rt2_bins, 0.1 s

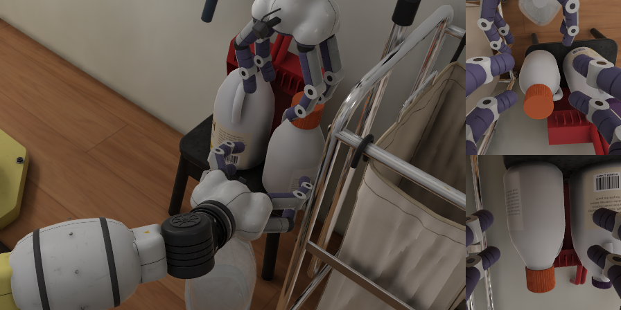R 965 80 430, 15 92 -35, -98 18 5, 135, tips 29 -81 234, 29 80 234, -29 80 234, -29 -80 234. L 956 115 641, 0 0 -100, -93 37 0, 79, tips 29 52 234, 29 -52 234, -29 -52 234, -29 52 234. Camera 1104 -737 1308, -18 68 -71, 93 35 10

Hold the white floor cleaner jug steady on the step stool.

0 132 131 124 134 124 133 83 128 128 128 128 128 128 128 128 128 128 128 128 128 128 128 128 128 128 154 128 128 128 128 128 128 128 128 128 128 128 128
